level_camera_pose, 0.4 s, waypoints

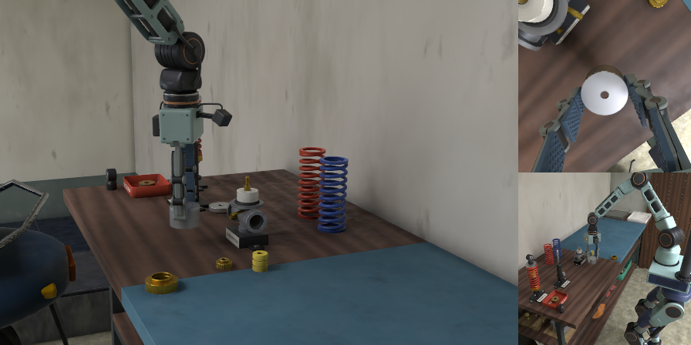R -135 359 1235, 1 100 1, -13 1 -99, 54. Base. Camera 441, 0 24 97, 100 -1 0
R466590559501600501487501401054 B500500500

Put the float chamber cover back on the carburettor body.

R477569561501600500487500401049
